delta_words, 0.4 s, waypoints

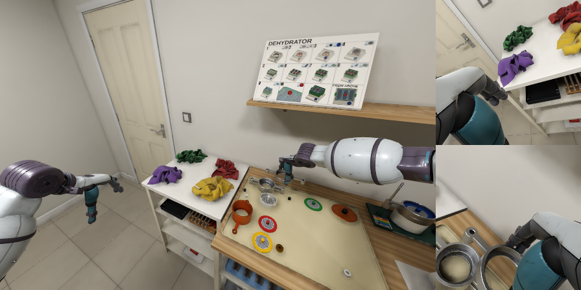R 382 537 653, 1 100 7, 19 -8 98, 96, tips 22 2 154, 33 119 156, 9 118 154. L -443 472 405, 0 100 0, -7 0 -100, 119, tips 21 14 152, 30 -130 154, 6 -130 154. Base. Camera 684, 0 47 88, 100 0 0

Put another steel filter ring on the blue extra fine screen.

R right 130 up 58 near 64 cw 1 close 14t500524500i500494502m500483499 L right 0 tipaway 0 B500500500
